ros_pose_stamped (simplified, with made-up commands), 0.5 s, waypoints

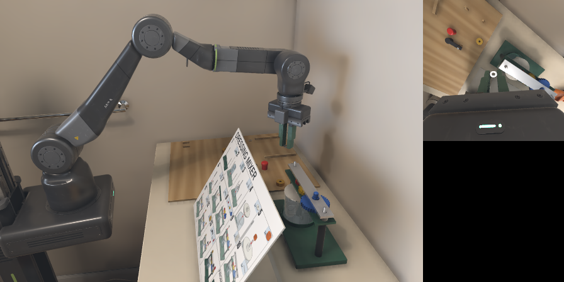R 714 -151 213, 0 0 -100, 50 -86 0, 15. Base. Camera 332 -893 632, 19 88 -44, 97 -23 -5
pose: {position: {x: 0.7140, y: -0.1509, z: 0.2135}, orientation: {x: -0.966, y: -0.260, z: 0.001, w: 0.001}}
gripper: {position: 0.0149}
base: {forward: 0.0000, left: 0.0000, turn_left: 0.000}

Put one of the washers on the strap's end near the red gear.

pose: {position: {x: 0.7277, y: -0.1861, z: 0.2019}, orientation: {x: -0.966, y: -0.260, z: 0.001, w: 0.000}}
gripper: {position: 0.0100}
base: {forward: -0.0002, left: 0.0000, turn_left: 0.000}
